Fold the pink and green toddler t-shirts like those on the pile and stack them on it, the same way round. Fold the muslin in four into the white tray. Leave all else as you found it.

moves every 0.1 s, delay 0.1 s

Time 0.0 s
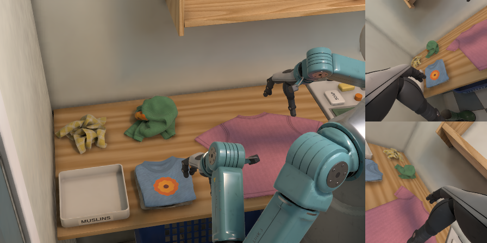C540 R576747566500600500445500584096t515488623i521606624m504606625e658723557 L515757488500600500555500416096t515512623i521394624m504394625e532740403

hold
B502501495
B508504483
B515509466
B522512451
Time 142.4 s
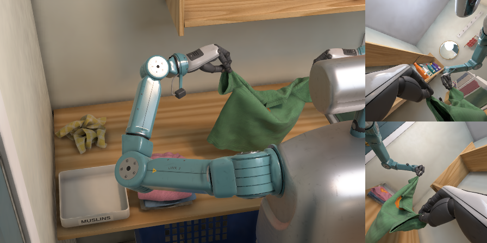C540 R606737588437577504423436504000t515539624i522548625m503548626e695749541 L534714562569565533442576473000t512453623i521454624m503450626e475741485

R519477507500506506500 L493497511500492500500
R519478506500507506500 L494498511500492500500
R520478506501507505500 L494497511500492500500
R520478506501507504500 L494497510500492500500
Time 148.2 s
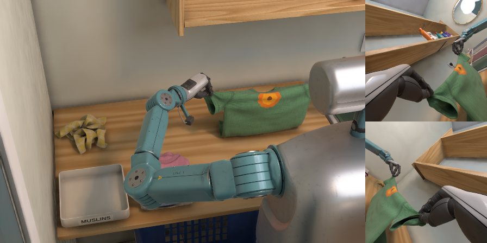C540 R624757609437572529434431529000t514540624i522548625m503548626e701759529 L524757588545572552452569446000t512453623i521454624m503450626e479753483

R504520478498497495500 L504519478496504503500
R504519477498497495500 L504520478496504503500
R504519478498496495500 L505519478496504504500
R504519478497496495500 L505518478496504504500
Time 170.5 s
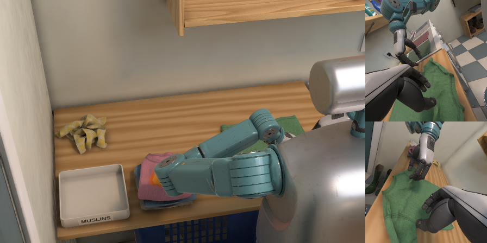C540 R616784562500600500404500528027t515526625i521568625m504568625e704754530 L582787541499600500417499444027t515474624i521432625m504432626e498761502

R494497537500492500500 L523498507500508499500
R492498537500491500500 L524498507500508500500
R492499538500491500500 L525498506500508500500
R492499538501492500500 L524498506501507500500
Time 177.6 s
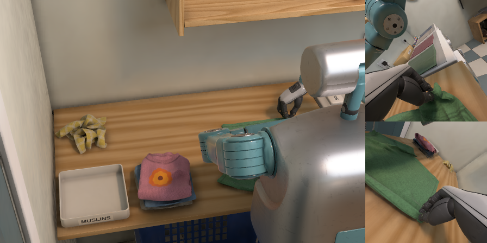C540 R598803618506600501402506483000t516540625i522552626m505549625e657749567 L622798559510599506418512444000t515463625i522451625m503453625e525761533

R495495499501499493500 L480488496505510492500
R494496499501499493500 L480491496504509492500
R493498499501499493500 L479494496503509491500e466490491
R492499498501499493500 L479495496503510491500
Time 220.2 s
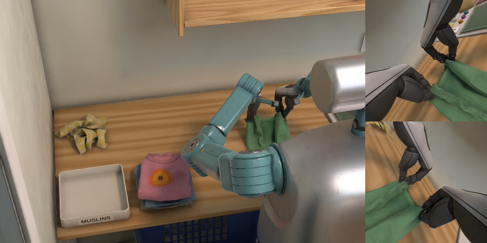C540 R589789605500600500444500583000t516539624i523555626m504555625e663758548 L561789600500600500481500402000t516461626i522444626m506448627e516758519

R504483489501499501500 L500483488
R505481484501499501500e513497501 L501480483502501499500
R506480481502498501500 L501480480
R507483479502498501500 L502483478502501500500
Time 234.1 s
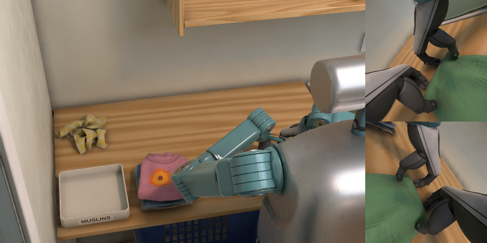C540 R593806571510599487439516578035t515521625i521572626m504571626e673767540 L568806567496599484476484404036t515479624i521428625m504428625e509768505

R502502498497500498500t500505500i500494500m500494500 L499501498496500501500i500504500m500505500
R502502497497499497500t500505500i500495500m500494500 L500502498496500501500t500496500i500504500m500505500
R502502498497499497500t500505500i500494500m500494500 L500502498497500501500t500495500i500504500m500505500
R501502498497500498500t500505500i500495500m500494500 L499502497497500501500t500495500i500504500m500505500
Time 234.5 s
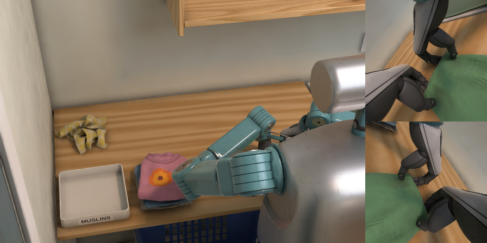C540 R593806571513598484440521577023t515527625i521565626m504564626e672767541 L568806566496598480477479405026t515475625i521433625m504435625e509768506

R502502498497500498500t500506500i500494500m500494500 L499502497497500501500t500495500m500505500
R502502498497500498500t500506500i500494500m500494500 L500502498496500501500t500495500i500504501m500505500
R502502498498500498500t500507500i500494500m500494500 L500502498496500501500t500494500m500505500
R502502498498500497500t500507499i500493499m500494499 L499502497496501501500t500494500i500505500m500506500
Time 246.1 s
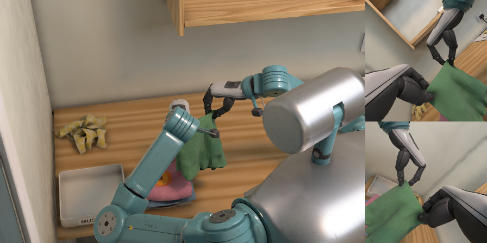C540 R523740544469594514414466538002t518537625i522554626m507553627e611748554 L500740528497594534510534407002t516463625i520446625m508446627e466749448

hold
hold
hold
hold
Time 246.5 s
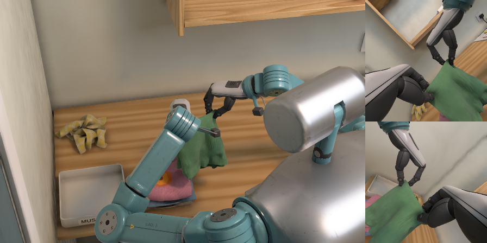C540 R524740545469594513414466538002t518537625i522554626m507553627e612748554 L501740529497594534510534407002t516463625i520446625m508446627e466749448

hold
R496500503500501501500 L495500504501502500500
R490500506501503501500 L488500509502503500500
R483500511502506502500 L479500516503506500500
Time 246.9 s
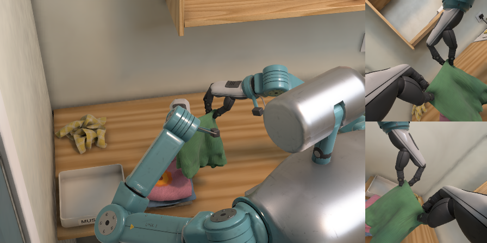C540 R523740546469594514414466538002t518537625i522554626m507553627e612748554 L501740529497594534509535407002t516463625i520446625m508446627e466749448

R478500516503507504500 L473500521504508500500
R476500518503508505500 L470500524505509499500
R476500519503508505500 L471500526505509499500
R477499519503509505500 L472500527506509500500
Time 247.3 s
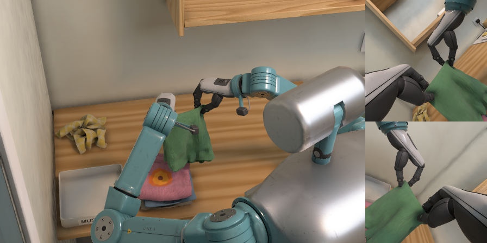C540 R514741552466592520420461546002t518537625i522554627m507553627e606748553 L491740538501592539499539408002t516463625i520446625m508446627e464749445

R479500520503509505500 L473500528506510500500
R480501520503508505500 L474500529506510500500
R481502521504508505500 L476501529506509499500
R482505522505508505500 L478504529507508499500
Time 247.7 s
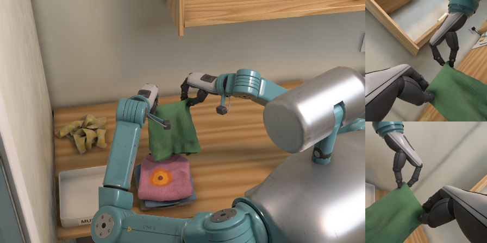C540 R505741560463589528429454554002t517537625i522554627m507553627e599749551 L480741550507589545487545412002t516463625i520446625m508446627e465747447

R483509522505508505500 L479509530508508499500
R485514521505507505500 L480514530508507498500
R487516521505507505500e497507495 L481516529507507498500
R490514516504505504500 L486513523505505499500
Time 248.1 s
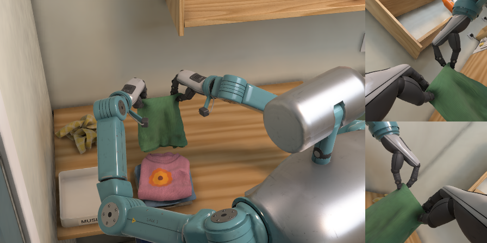C540 R497744570461584537439446558002t517537625i522554627m507553628e595751548 L471744562515584552478554419002t516463625i520446625m508446627e468746455

R493509511503503503500 L492509515504503500500
R497505505501502502500 L496505507
hold
L499499500500500500500
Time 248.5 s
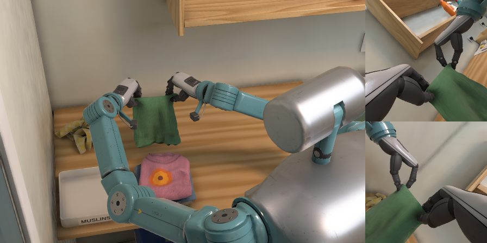C540 R494748575460581543444442559002t517537625i522554627m507554628e594752546 L467749570519581556474559423002t516463625i520446625m508446627e472744461

hold
hold
hold
hold
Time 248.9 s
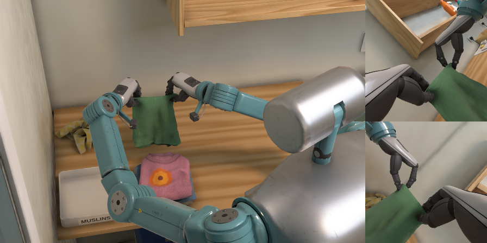C540 R494748575460581543445442559002t517537625i522554627m507554628e594753546 L467748570519581556474559423002t516463625i520446625m508446627e472744462

hold
hold
hold
hold
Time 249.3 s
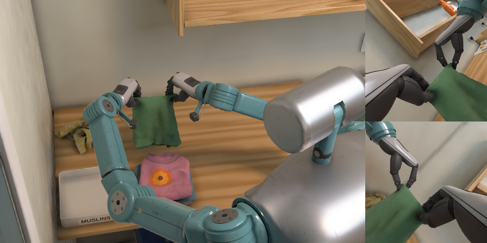C540 R494748575460581543445441559002t517537625i522554627m507554628e594753546 L467748570519581556474559423002t516463625i520446625m508446627e472744462

hold
hold
hold
hold
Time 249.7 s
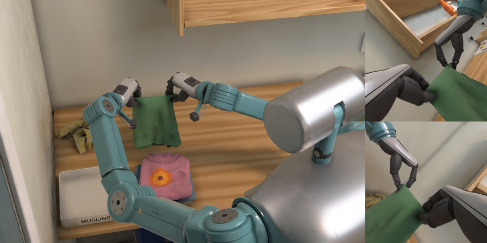C540 R494748575460581543445441559002t517537625i522554627m507554628e594753546 L467748570519581556474559423002t516463625i520446625m508446627e472744462

hold
hold
hold
hold
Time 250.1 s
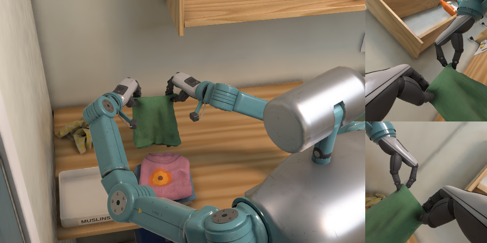C540 R494748575460581543445441559002t517537625i522554627m507554628e594753546 L467748570519581556474559423002t516463625i520446625m508446627e472744462

hold
hold
hold
hold
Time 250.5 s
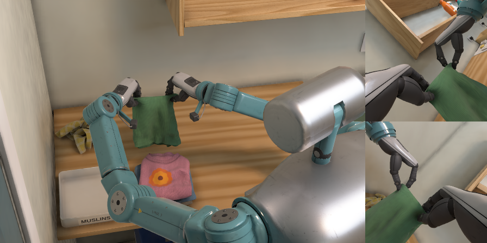C540 R494748575460581543445441559002t517537625i522554627m507554628e594753546 L467748570519581556474559423002t516463625i520446625m508446627e472744462

R500502501 L499502500
R500505502501500501500 L499506501
R501510502 L500511502501500500500
R501515502501500501500 L500514502502500499500
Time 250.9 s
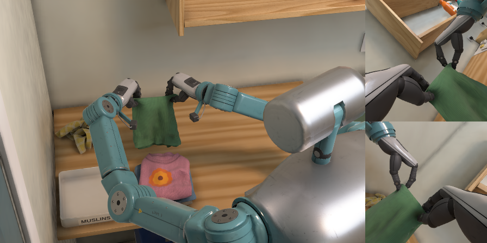C540 R494749576460581543445441559002t517537625i522554627m507554628e595753546 L467749570519581556474559423002t516463625i520446625m508446627e473744462

R501517502501500501500 L500516501502500499500
R501517501502500501500 L500517500502500500500
R501516497 L501516497
R502514492 L501514493
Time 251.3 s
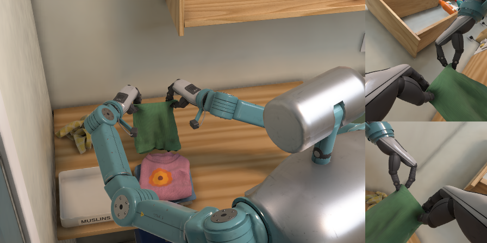C540 R494756576459579545446439558002t517537625i522554627m507554628e597757545 L467756570519579558474561425002t516463625i520446625m508446627e475748461

R503510487500500501500 L502510487
R503506484 L503506483500501499500
R504503482500499500500 L503503482
R504500482e503503499 L503500482
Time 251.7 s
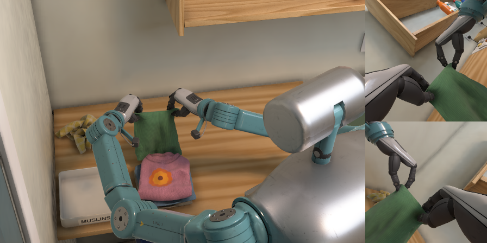C540 R495761572458579545446438558002t517537625i522554627m507554628e598761542 L468761566520579558474561425002t516463625i520446625m508446627e474753456

R504499482e502502499 L503499481500501500500
R504499482500499500500 L503499481
R504500481 L504499481500502500500
R504500482 L504499481
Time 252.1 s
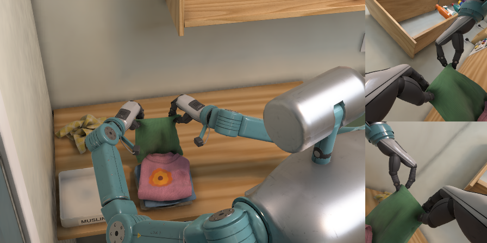C540 R497760564458579544446439557002t517537625i522554627m507554628e599763541 L469761558520579558474561426002t516463625i520446625m508446627e472758448

R504500482500499500500 L503500481
R504501482 L503501481
R504501482 L503501482500501500500
R504502482 L503501482
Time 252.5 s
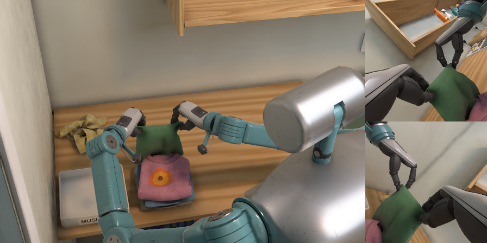C540 R498761556457579544445439557002t517537625i522554627m507553628e599765539 L471761550521579558473561426002t516463625i520446625m508446627e470761441

R504503483500499500500 L503502483
R503502485 L503502485500501499500
R502501490e500501500 L502501490
R501501494 L500501494
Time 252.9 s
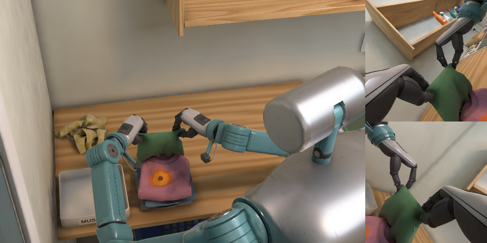C540 R500762549457579544444438556002t517537625i522554627m507553628e599767537 L473762543522579558472562426002t516463625i520446625m508446627e469763434

L500500497
hold
R501500500
hold
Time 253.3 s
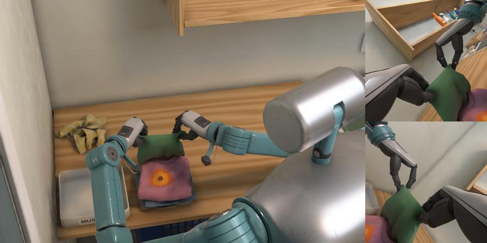C540 R500762547457579544444439556002t517537625i522554627m507553628e598767537 L473762542522579558472562426002t516463625i520446625m508446627e469764432

hold
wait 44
R501501497 L500501496
R502503493500499500500 L501503493500501500500e498500491
R502506487 L502506487
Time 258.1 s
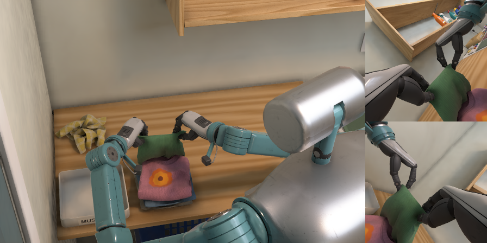C540 R500762547457579544444439556002t517537625i522554627m507553628e599768537 L473762541522579557472562426002t516463625i520446625m508446627e469764432

R503508484500499500500 L503508483500501500500
R504510481500498500500 L503510481500502500500
R504511482 L503511482
R504511483500499500500 L503512482500502500500
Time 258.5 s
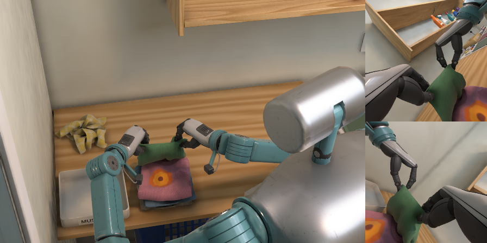C540 R501765541456579543443439555002t517537625i522554627m507553628e599770534 L474765535523579557471562427002t516463625i520446625m508446627e469765425

R503511483500499500500 L502512482
R503513483500499500500 L503512483
R503513483500499500500 L502513484500501500500
R504514484500499500500e505505494 L502514484
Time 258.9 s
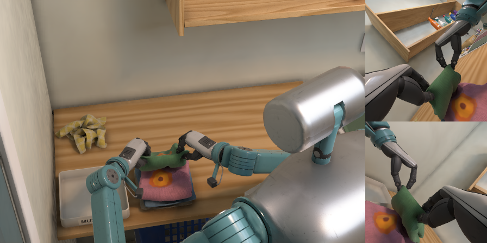C540 R503770533455579542442439554002t517537625i522554627m507553628e600774530 L476770527524579557469562427002t516463625i520446625m508446627e470768417

R503515485e505505495 L502515484500501500500
R503515486500499500500 L502515485500501500500
R503515487 L502515486
R502512490500499500500 L502512490500501500500
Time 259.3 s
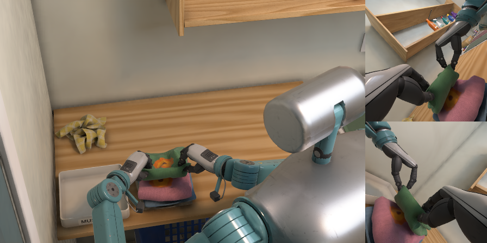C540 R504777527455579542442439553002t517537625i522554627m507553628e602777527 L477777521524579557468562428002t516463625i520446626m508446627e472770410

R501508493 L501508493
R501504497 L500504497
hold
hold
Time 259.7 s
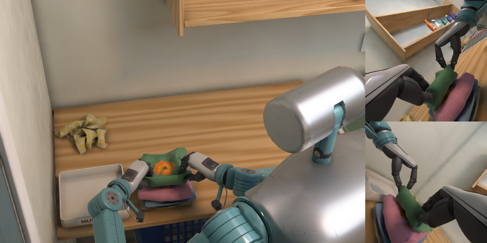C540 R505780523455579541442439553002t517537625i522554627m507553628e603778525 L477780518525579556468562428002t516463625i520446626m508446627e474771407

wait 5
Rt502533485i497477489m498485492 L500500499t503467484i499520490m497513492
R501500499501500501500t500517493i498492496m497497496 L500500498501500499500t501483493i500507496m497502497
R501500498t498496499i499510500m498510498 L500501498t499505498i500491499m498489498
R501501498t498486500i500515499m498516498 Lt499514500i499486500m500488499
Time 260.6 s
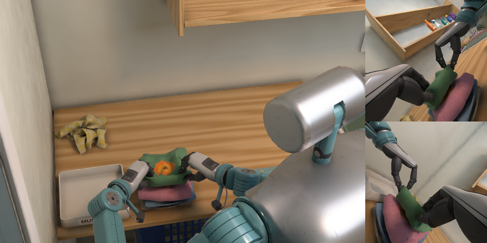C540 R505780523454579542442438553003t517537625i521555627m506554627e603778525 L478780517525578557468562428002t516462625i522444626m505445626e474771407

R500501498501500501500t498483500i500514498m499515498 L500500499501501500500t499517500i500486500m499485499
Rt499488500m499509499 L500500498m499491500
R500500499t500496500i500503500m500503500 L500501498501500499500t500504500i500498500m500496500
R500500499500500501500
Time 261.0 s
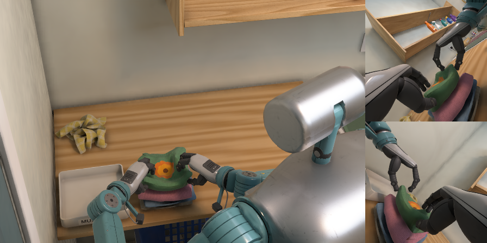C540 R505781523454578543442437552033t515523624i521571625m504571625e604779524 L478781517526578558468563429033t515477624i521429625m504429625e475771406

R500500498501500501500t500501500i500499500 L501501499t500499500
R501500498i500499500m500499500 L501500498501500500500
R502499496 L500499496
R502498494500499500500 L500497494
